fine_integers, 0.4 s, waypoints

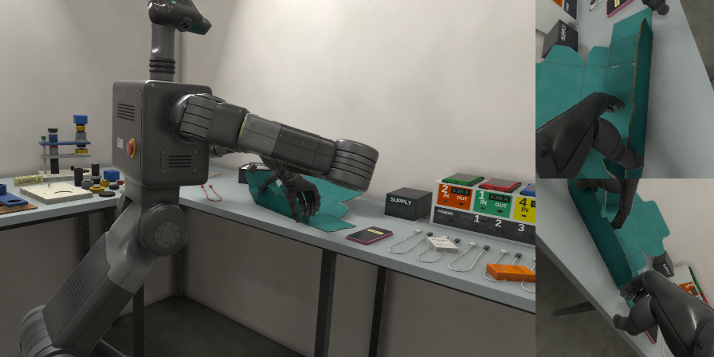R 384 -134 47, 14 -20 -97, 90 44 4, 36, tips 15 21 124, 21 73 126, 4 73 125, -12 73 122, -28 75 109. L 463 109 35, -13 34 -93, -66 67 33, 96, tips 16 10 122, 21 -102 125, 3 -105 125, -13 -106 122, -28 -104 102. Base. Camera -407 -1064 395, 57 80 -19, 82 -57 5
38404,-13374,4745,15430,24696,-1333,3647,1528,2120,12432,2083,7274,12566,407,7259,12546,-1241,7318,12172,-2754,7487,10886,46260,10900,3534,-11298,28657,5768,9600,1564,1022,12244,2057,-10200,12524,346,-10541,12520,-1275,-10648,12190,-2767,-10409,10235,0,0,0

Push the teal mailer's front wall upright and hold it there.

38273,-9582,4145,16049,24329,-1440,3660,1536,2117,12433,2080,7257,12563,409,7275,12551,-1242,7311,12173,-2746,7562,10889,46080,11300,2542,-11267,28762,6317,9600,1352,724,12326,2089,-9717,12645,373,-11494,12452,-1274,-10590,12175,-2760,-10428,10227,-20,8,2
